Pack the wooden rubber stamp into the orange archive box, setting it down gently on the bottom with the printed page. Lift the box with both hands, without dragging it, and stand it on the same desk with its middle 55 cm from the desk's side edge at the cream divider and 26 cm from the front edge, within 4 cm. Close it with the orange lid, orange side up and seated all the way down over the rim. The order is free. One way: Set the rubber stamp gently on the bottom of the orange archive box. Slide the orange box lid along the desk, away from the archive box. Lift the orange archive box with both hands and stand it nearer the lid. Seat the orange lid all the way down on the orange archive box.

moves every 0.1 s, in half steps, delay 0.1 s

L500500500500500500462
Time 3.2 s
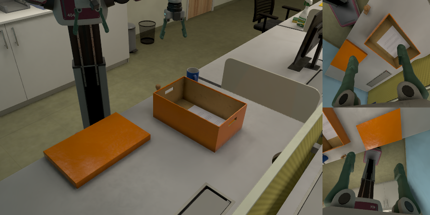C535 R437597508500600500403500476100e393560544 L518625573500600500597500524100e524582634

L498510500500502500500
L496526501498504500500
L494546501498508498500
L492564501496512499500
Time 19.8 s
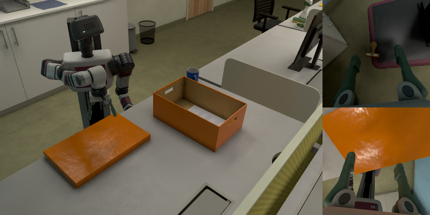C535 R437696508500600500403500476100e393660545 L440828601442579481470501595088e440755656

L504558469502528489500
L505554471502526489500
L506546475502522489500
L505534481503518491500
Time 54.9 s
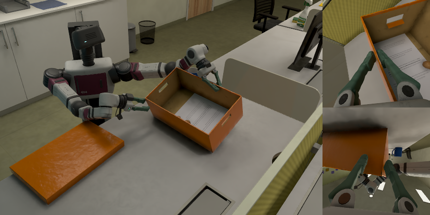C535 R486704544581541542462483591043e400714548 L576678540554562443418523447004e521685607

hold
hold
L496498503
hold
hold
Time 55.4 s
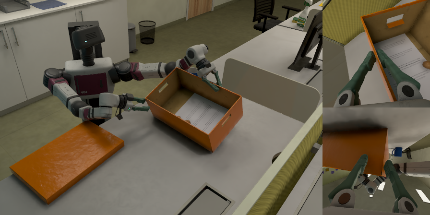C535 R486704544581541542462483591043e400714548 L575678540554562443418523447004e521685607

hold
R500500502
R501500504 L496496499502500500500
R501500506 L493492497
R503500508 L491492496502502498500
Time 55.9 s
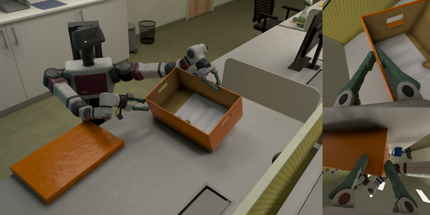C535 R487704545581541542462483591043e400714548 L575677540555562444418525448004e521685606

R505498505500500498500 L493492497502500498500
R507496505 L493492497502500498500
R505496503 L493492495
R502498502 L495494497502500500500
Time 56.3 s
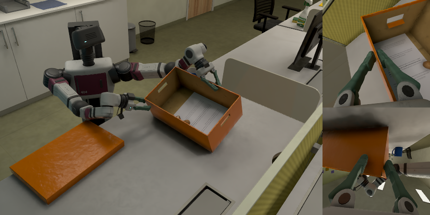C535 R488704546581541542462483591044e400714549 L574676539556562445419527448004e521685605

hold
hold
hold
R504498501 L494500501
R506496501 L490500502
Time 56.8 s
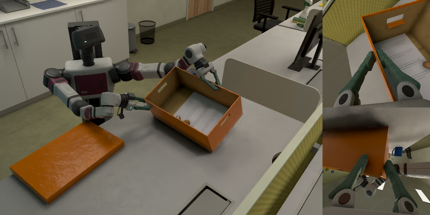C535 R488704546581541542462483591044e401713549 L574676539557562446419528448004e520684604

R508496499 L488500500
R508496499 L486502501
hold
hold
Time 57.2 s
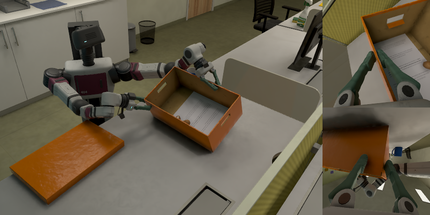C535 R488703545581541542462483591044e401712549 L574676539558562446420528447004e521685605

hold
R508490501 L487498498499504504500
R508482501496502501500 L487494498497504505500
R506474501494502503500 L488490500495504507500
R504468501495500505500 L486488501494504509500
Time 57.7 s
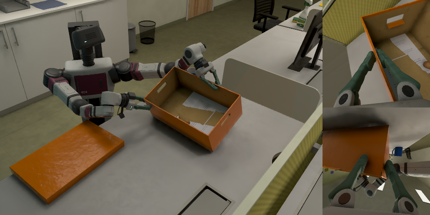C535 R488701545580543541462484591045e401709548 L574675539556561445419525447004e520684605

R496466501493502505500 L480492502492504512500
R488464502489504506500 L473496499488506512500
R478466504487504508500 L465506500486506515500
R472470505487504508500 L459514499485508517500
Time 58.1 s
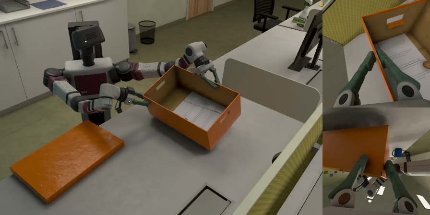C535 R485695545578550537464487593045e400703546 L572674539552561440418517446004e521685608

R469472508485506509500 L455520496485510519500
R467474510485506509500 L452524494484510521500
R466476512485506509500 L450526493484510521500
R464480515485506509500 L446526494483512519500
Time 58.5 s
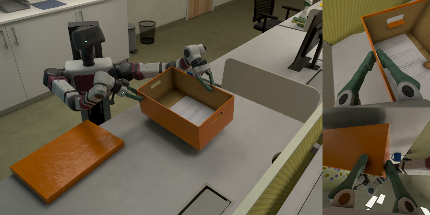C535 R476690546575560528470494595045e398701544 L565679539542559431415500448004e524689616

R462484515487506506500 L442524492487514519500
R462488515491508504500 L439520491489514516500
R462500515496508499500 L439518489494512511500
R462512513499506494500 L439516491497512507500
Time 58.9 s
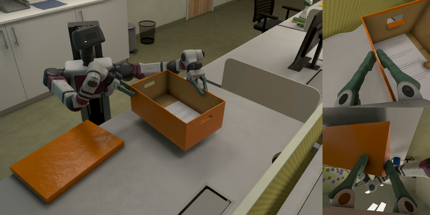C535 R467687549574565518476500597045e395703542 L555685537531556423412486454004e524691624

R467524510501504494500 L444522492499510504500
R475534507501502496500 L453532496500508502500
R489538504 L467536498
R500536502 L480534500
